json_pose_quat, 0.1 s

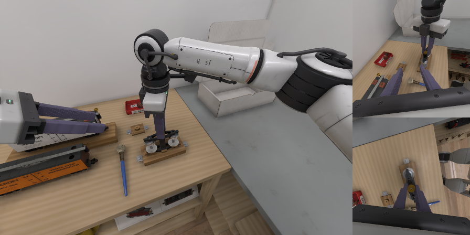R 465 31 113, 0 0 -100, -100 9 0, 23. L 433 205 197, 50 -58 -64, -75 -66 1, 56. Base. Camera 154 -4 453, 75 -4 -67, -5 -100 0
{"right": {"position": [0.465, 0.031, 0.113], "rotation": [0.002, -0.674, 0.739, 0.001], "gripper": 0.023}, "left": {"position": [0.433, 0.205, 0.197], "rotation": [0.177, 0.826, -0.372, 0.385], "gripper": 0.056}, "base": [0.000, 0.000, 0.000]}

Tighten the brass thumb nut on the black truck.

{"right": {"position": [0.465, 0.032, 0.113], "rotation": [0.003, -0.674, 0.738, 0.001], "gripper": 0.055}}
